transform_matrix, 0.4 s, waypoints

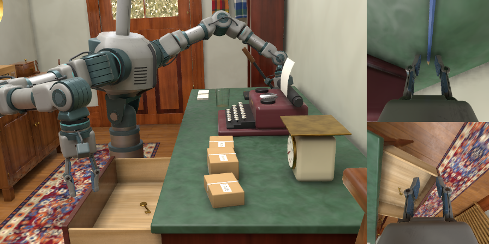R 266 -619 850, 0 0 -100, -69 -72 0, 39. L 581 513 779, 18 -11 -98, 56 83 1, 34. Base. Camera 796 -1276 1229, -37 89 -28, 93 37 -5
right matrix: 0.725 -0.689 -0.003 0.266 -0.689 -0.725 -0.001 -0.619 -0.001 0.002 -1.000 0.850; gripper: 0.039
left matrix: -0.808 0.560 0.182 0.581 0.550 0.828 -0.110 0.513 -0.212 0.011 -0.977 0.779; gripper: 0.034
base: 0.000 0.000 0.000

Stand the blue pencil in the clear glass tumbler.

right matrix: 0.730 -0.683 -0.005 0.266 -0.683 -0.730 -0.004 -0.619 -0.001 0.006 -1.000 0.850
left matrix: -0.812 0.554 0.184 0.580 0.542 0.833 -0.113 0.514 -0.216 0.008 -0.976 0.778
base: 0.000 0.000 -0.001
